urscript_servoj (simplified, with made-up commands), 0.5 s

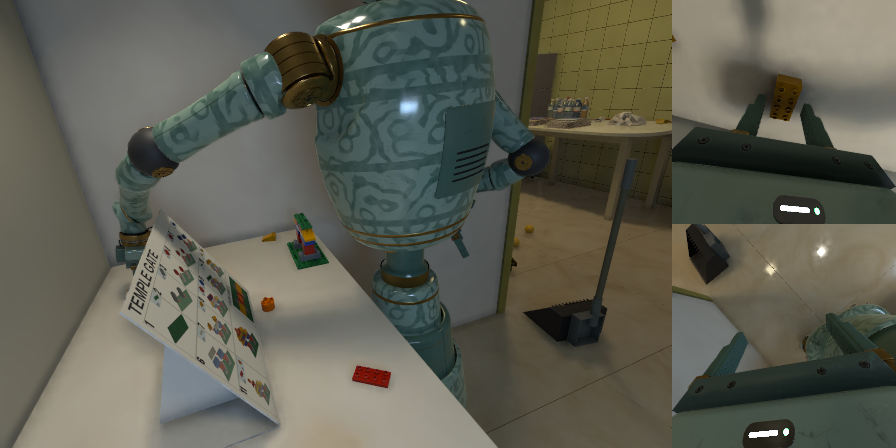R joints -44 9 0 117 134 111 113, 26 -335 732, -34 -30 -89, -62 78 -3, 110. L joints 63 50 -93 49 96 -64 -77, 484 534 792, 4 19 -98, -98 19 0, 50. Torso joints 396. Base. Camera -492 624 1240, 72 -59 -37, -66 -75 -8
right: servoj([-0.7605, 0.1513, -0.0042, 2.0462, 2.3407, 1.9303, 1.9784])
right: rq_move(0)
left: servoj([1.0949, 0.8649, -1.6275, 0.8500, 1.6817, -1.1090, -1.3488])
left: rq_move(140)
set_torso([0.396])
set_base([0.000, 0.000, 0.0000])

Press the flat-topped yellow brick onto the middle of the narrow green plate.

left: servoj([1.0707, 0.8308, -1.6183, 0.7902, 1.6838, -1.0825, -1.3831])
set_base([0.000, 0.000, -0.0002])
